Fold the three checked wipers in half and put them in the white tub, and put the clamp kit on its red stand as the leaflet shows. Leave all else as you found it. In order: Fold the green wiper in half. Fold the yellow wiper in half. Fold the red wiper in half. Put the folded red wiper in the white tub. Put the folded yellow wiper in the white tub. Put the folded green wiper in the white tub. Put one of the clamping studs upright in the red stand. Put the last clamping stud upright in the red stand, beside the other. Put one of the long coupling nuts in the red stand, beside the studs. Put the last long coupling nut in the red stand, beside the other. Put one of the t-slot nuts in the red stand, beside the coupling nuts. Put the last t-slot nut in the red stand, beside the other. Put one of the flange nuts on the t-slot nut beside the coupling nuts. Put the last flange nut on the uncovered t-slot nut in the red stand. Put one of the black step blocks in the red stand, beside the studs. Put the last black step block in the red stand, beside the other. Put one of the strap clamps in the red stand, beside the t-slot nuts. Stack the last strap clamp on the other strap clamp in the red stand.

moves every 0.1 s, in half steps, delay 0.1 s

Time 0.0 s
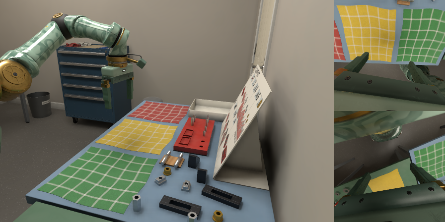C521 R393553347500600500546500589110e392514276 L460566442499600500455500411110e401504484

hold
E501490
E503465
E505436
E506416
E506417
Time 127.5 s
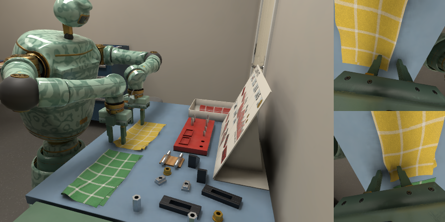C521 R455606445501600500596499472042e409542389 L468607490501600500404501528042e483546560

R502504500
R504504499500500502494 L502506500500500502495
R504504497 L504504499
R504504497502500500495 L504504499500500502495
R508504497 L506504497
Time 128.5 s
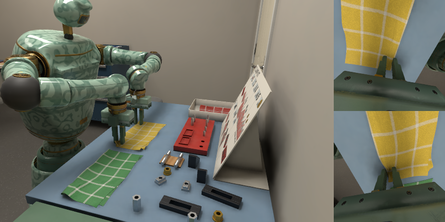C521 R457606445500600500596500472016e410542390 L470607489500600500404500528016e483546560

R510504497 L508506497
R510506497500500500494 L508506497500500500495
R512504496500500500494 L512506496500500500495
R511504494 L512504498500500500495
hold
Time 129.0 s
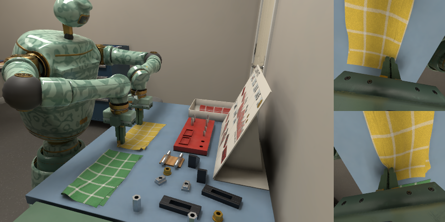C521 R459606445500600500596500472003e411542390 L471607488500600500404500528002e482546560

L504506499
hold
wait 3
L504498499
L502490502500500500510
L500486502500500500506
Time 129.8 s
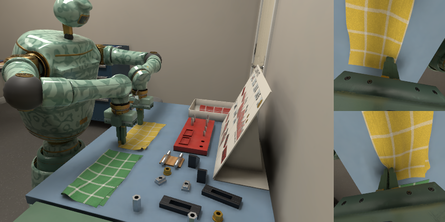C521 R460606444499600500596501472003e411542391 L472607488500600500404500528000e483546560

L498486500500500500505
L496490501
L494494501500500498514
L492496503
L492498503500500498513
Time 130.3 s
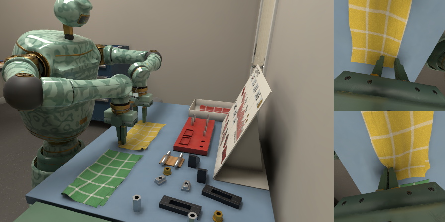C521 R460606444499600500596501472003e411542391 L471604489500600500404500528029e483544560

L492502503500500498500
L494506501500500498500
L496510501
L496510501
L498506500
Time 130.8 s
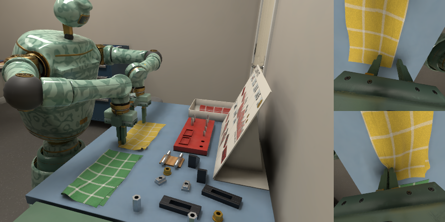C521 R460606444499600500596501472003e411542391 L470605489502600500404502528042e483544560

hold
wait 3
L500502498
L502502498
hold
hold
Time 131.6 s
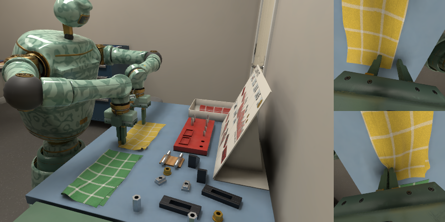C521 R460606444499600500596501472003e411542391 L470606489502600500404502528042e483545560

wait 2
L500504500
L500506500
L500506500
L500504500
L500506500
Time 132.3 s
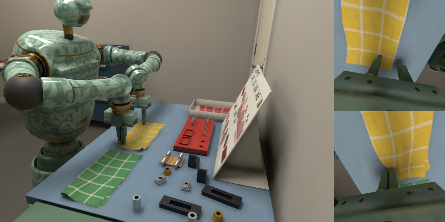C521 R460606444499600500596501472003e411542391 L470607489502600500404502528042e483545560

L500506500
L500506500
L500506500500500500500
hold
hold
hold
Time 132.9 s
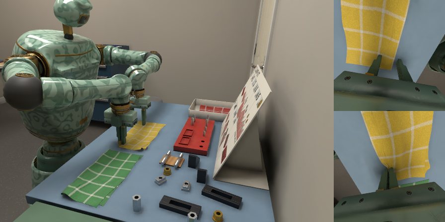C521 R460606444500600500596500472003e411542391 L470608489503600499404503528042e483545560

L500506500500500502495
hold
hold
L500504500
L500504500500500502495
L500506500
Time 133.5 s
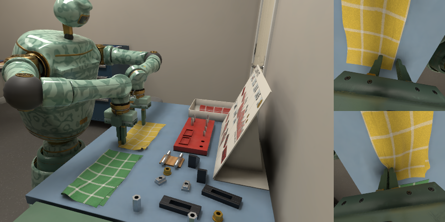C521 R460606444500600500596500472003e411542391 L470607489503600499404503528037e483545560

L498506500500500500493
L500506500
hold
hold
L498504500500500502495
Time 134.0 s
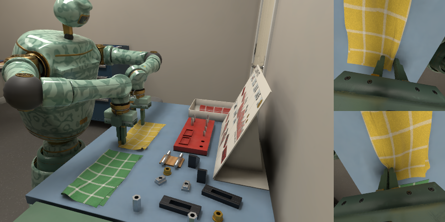C521 R460606444500600500596500472003e411542391 L470607489504600499404504528026e483545560

hold
L502506500
hold
L502506500500500502494
hold
hold
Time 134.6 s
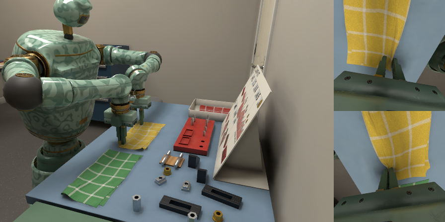C521 R460606444500600500596500472003e411542391 L470607489502600499404502528017e483545560

hold
L504506499500500500494
L504504499
hold
L502506500
L502506502500500500494
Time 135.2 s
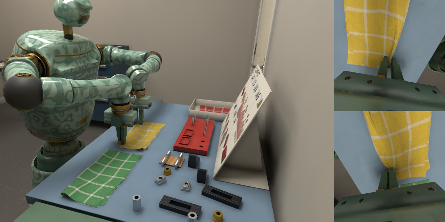C521 R460606444500600500596500472003e411542391 L470607489502600499404502528011e483546560

L504506499500500500494
L504508501
hold
L502506502
L502506502502500498490
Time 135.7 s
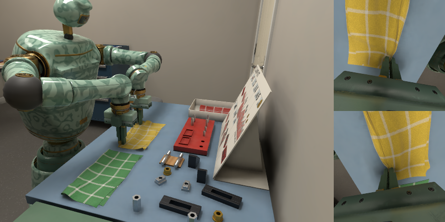C521 R460606444500600500596500472003e411542391 L470607488502600499404502528004e483546560

hold
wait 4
R500500500500500500500
hold
hold
hold
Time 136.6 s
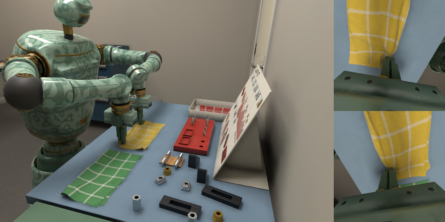C521 R460606444500600500596500472003e411542391 L471607488503600499404503528002e483545560

R500500500
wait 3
R500500500500500500506
hold
R500500500500500500495
hold
hold
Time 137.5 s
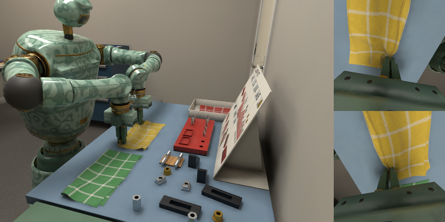C521 R460606444500600500596500472002e411542391 L471607488503600499404503528002e483545560

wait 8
R502502500
hold
hold
R502492498500500498500 L500496502502500502500
R503482495 L500484502503500504500
R502474498 L500476500503500504500
R500470500 L500470500
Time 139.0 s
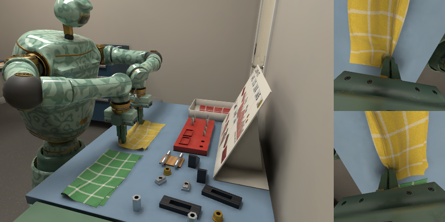C521 R461605444500600500596500472002e411541390 L471605489502600500404502528002e483544560

R500468500 L502468502500500502500
R500466500 L504466501501500504500
R502462500498500498500 L506462499
R504458499 L506458497
R506454499500500500500 L506456497
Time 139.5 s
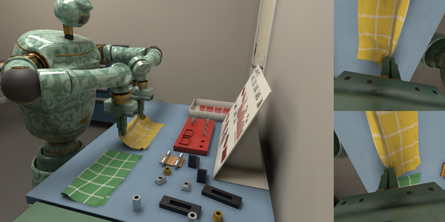C521 R461596444501600500596499472002e411536390 L472597488499600500404499528002e483538560

R506454499 L508456499
R506456499 L510454499
R506454497 L510452499
R506452497 L508452497502500500500
R506452499 L508454497
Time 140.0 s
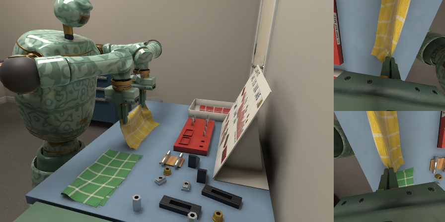C521 R463583443501600500596499472002e411530391 L475584488499600500404499528002e482530560

R504450499 L506452499
R502450500 L506450499
R502450500 L504450499
R502450500 L502450500
R500450500 L502450500
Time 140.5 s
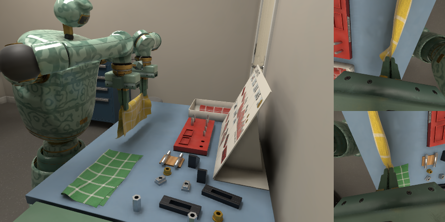C521 R464570443501600500596499472002e411523393 L476571487499600501404499528002e480521559

R500452500 L502452500
R500472500 L502470500
R500490500
hold
hold
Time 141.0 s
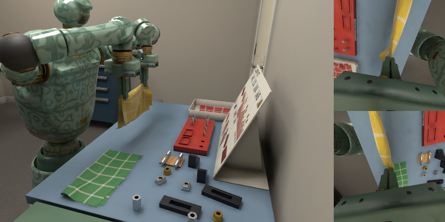C521 R464561443500600500596500472002e411518394 L477562487499600501404499528002e478515559

hold
hold
hold
L498500502
hold
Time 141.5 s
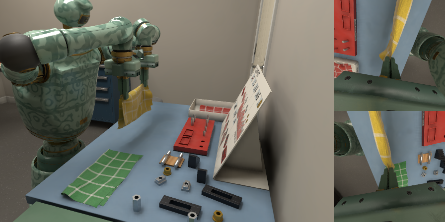C521 R464561443501600500596499472002e411518394 L477562487499600501404499528002e478515559

hold
hold
hold
hold
hold
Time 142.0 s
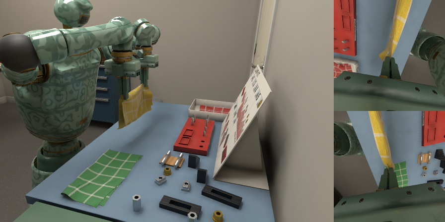C521 R464561443501600500596499472002e411518394 L477563487499600501404499528002e478515559

hold
hold
B500504497
B500511492
B500517487
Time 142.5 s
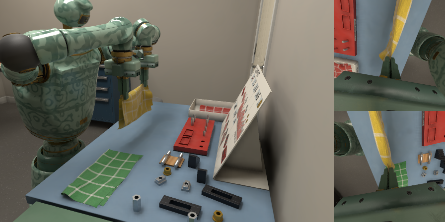C521 R464561443501600500596499471002e410518395 L477563487499600501404499528002e478515559

B500523483
B500530478
B500536472
B500541468
B500547465
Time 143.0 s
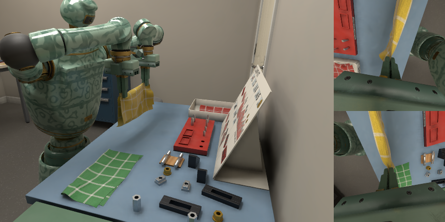C521 R462561449501600500594499465002e405518404 L478563492499600501406499535002e484515563

B501553461
B501556458
B501560454
B502564452
B502567450
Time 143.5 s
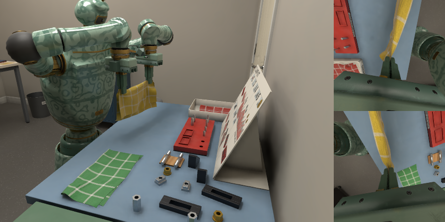C521 R459561461501600500587499451002e396518426 L482563501499600501413499549002e498515571

B502570447
B502571446
B502572446
B502573445
B502573446
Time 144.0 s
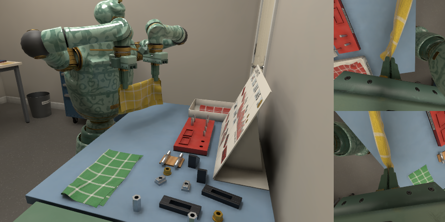C521 R458561478501600500576499435002e390518456 L488562513500600501424499565002e518515578

B502572446
B502571446
B502569448
B501567450
R500498500 B501564452
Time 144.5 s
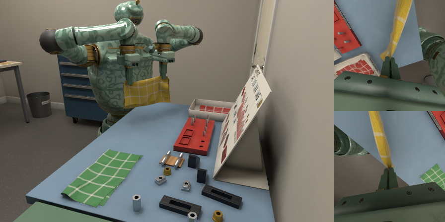C521 R461561495501600500561499421002e389518487 L497563523500600501438499579002e540515581

B501560455
B501556458
B501551462
B501547465
B501542469
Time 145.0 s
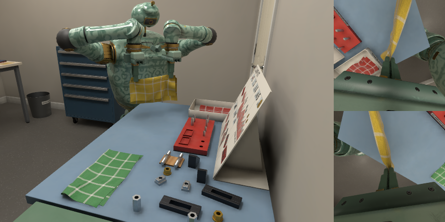C521 R466561509500600500548499412002e394518512 L506563530500600501452499588002e558515581

B500535474
B500528478
B500523482
B500517487
B500509493
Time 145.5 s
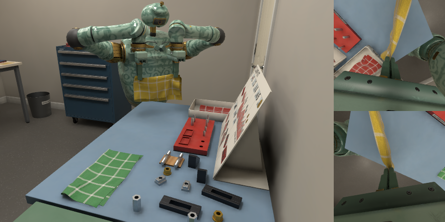C521 R470561516500600500539499408002e398518526 L512563534500600501461499592002e568515579

hold
hold
hold
hold
hold
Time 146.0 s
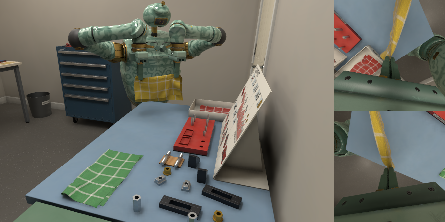C521 R470561516500600500538499407002e398518528 L512563534500600501462499592002e569515578

hold
hold
hold
hold
hold
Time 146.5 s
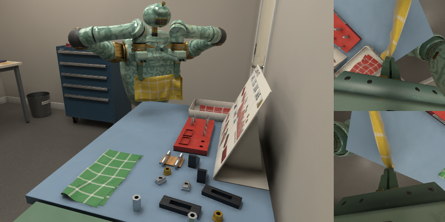C521 R470561516500600500538499408002e399518528 L512563534500600501462499592002e569515578

hold
hold
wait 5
R511498502498504499500 L514498496498504499500
R523496500497506498500 L527496490497506498500
R532496500497508498500 L538496487497508498500
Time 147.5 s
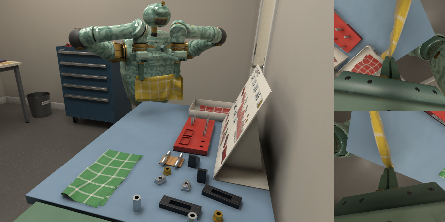C521 R472561516501600499536499407002e399518528 L514562533501600500463500593002e569515578

R535496500495510497500 L540496487495510497500
R538496499495512497500 L544496484493510496500
R541496501495510497500 L547496484494512494500
R545496499493512496500 L551496481494512494500
R549496499493514496500 L554496479493512496500
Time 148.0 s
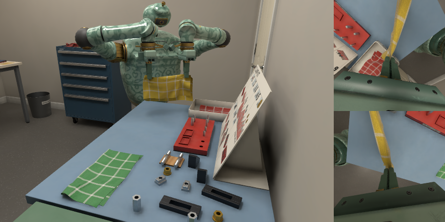C521 R482560516503600495528494404002e407517526 L526562529503600496473505596002e575517581

R551496500493514496500 L557496478493512496500
R553496501493512496500 L557496478493514496500
R554496499491514495500 L558496476491516495500
R556498500491514495500 L561498476491514495500
R558500500491514495500 L561498476491514495500
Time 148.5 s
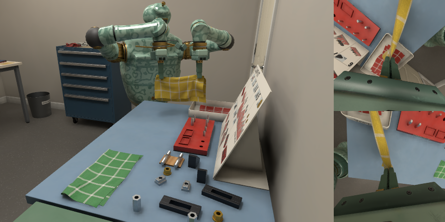C521 R496560516506599488515487402002e420516524 L541561522506599489485512598002e582522584

R558500500491516495500 L561500476491516495500
R558500500491516495500 L561500476491516495500
R561500499491514495500 L561502476491514495500
R561502499491514495500 L559502475490514494500
R560504501492514493500 L559504475491514495500
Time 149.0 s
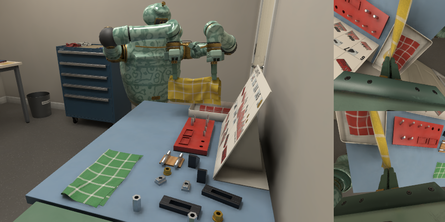C521 R513560516507598480500480402002e435516525 L558562515507598481500519598002e587528587

R558506500492514493500 L558504476491514495500
R557506499493514496500 L555504477492514493500
R557506499493514496500 L553504478492514493500
R554506499493514496500 L550504478491514495500
R551506500493512496500 L547506479491512495500
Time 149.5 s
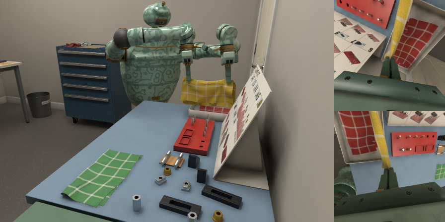C521 R528562515508596473486475404002e450517529 L573563509508596474514525596002e590534588

R548504501493512496500 L543506482493510496500
R544504500493510496500 L540504484493510496500
R540504498493510496500 L537504485493510496500
R536504498493508496500 L533504487495508497500
R531504499495506497500 L528502489497508498500
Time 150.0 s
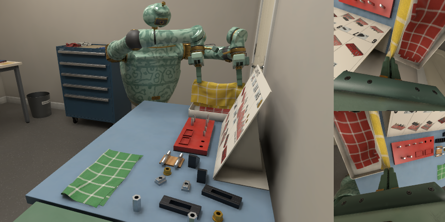C521 R540564515508594467476470408002e462519534 L584565504508594468524530592002e591538589

R518502501 L516500493
L504500498498502499500
hold
R499498502500502500500
R499498502
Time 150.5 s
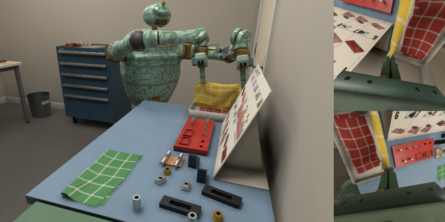C521 R544564515508594466474469409002e467519537 L587566502508594466527531591002e591539589

hold
hold
hold
L499498502
R499498502
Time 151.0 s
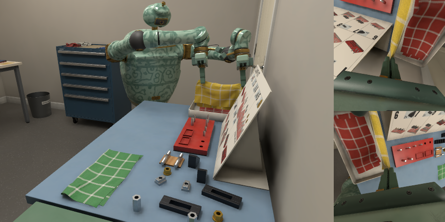C521 R544564515508594466473469409002e467519537 L587566502508594466527531591002e591539589

L497496501
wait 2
R499498502
hold
R498502503 L498504503
R500514504 L500514504
R500522504 L501522505
